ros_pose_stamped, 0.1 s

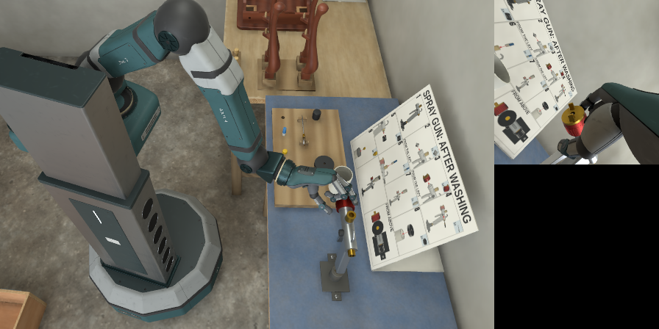R -24 -631 977, -32 -71 -63, 20 -70 69, 33, tips 15 17 125, 15 86 126, 6 45 75. Base. Camera -525 -538 1831, 53 15 -83, 30 -95 2
pose: {position: {x: -0.0238, y: -0.6308, z: 0.9769}, orientation: {x: 0.902, y: 0.029, z: -0.187, w: 0.387}}
gripper: {position: 0.0333}
thumb: {thumb_x: 0.0154, thumb_y: 0.0173, thumb_z: 0.1245}
index: {index_x: 0.0150, index_y: 0.0859, index_z: 0.1256}
middle: {middle_x: 0.0061, middle_y: 0.0452, middle_z: 0.0747}
base: {forward: 0.0000, left: 0.0000, turn_left: 0.000}

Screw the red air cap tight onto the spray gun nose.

pose: {position: {x: -0.0281, y: -0.6220, z: 1.0058}, orientation: {x: 0.902, y: 0.026, z: -0.192, w: 0.385}}
gripper: {position: 0.0265}
thumb: {thumb_x: 0.0159, thumb_y: 0.0178, thumb_z: 0.1245}
index: {index_x: 0.0153, index_y: 0.0763, index_z: 0.1252}
middle: {middle_x: 0.0060, middle_y: 0.0429, middle_z: 0.0739}
